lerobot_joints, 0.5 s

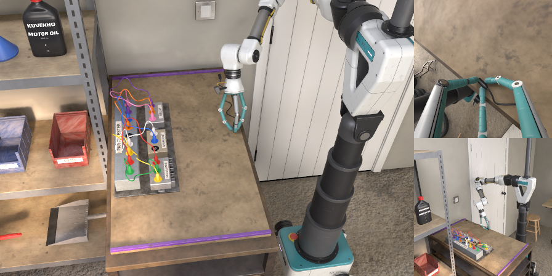R joints 68 79 -108 128 78 -43 137, 356 -254 26, 1 42 -91, -1 -91 -42, 17, tips 0 -19 200, 11 5 199, -12 6 199. Torso joints 546. Base. Camera 682 1005 1229, -12 -71 -70, -99 15 2
{"j1.pos": 68.3, "j2.pos": 78.7, "j3.pos": -108.2, "j4.pos": 127.9, "j5.pos": 78.2, "j6.pos": -42.8, "j7.pos": 136.8, "grip.pos": 10, "thumb_x.pos": 0.0, "thumb_y.pos": -19.1, "thumb_z.pos": 199.7, "index_x.pos": 10.9, "index_y.pos": 5.1, "index_z.pos": 199.0, "middle_x.pos": -11.8, "middle_y.pos": 5.7, "middle_z.pos": 198.6, "t1.pos": 545.5, "forward.pos": 0.0, "left.pos": 0.0, "turn_left.pos": 0.0}

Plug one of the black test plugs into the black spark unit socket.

{"j1.pos": 68.0, "j2.pos": 78.3, "j3.pos": -108.3, "j4.pos": 128.0, "j5.pos": 77.7, "j6.pos": -42.8, "j7.pos": 137.5, "grip.pos": 0, "thumb_x.pos": 0.0, "thumb_y.pos": -4.6, "thumb_z.pos": 195.4, "index_x.pos": -5.4, "index_y.pos": -3.3, "index_z.pos": 192.6, "middle_x.pos": 3.6, "middle_y.pos": -2.7, "middle_z.pos": 193.3, "t1.pos": 545.4, "forward.pos": 0.0, "left.pos": 0.1, "turn_left.pos": 0.0}
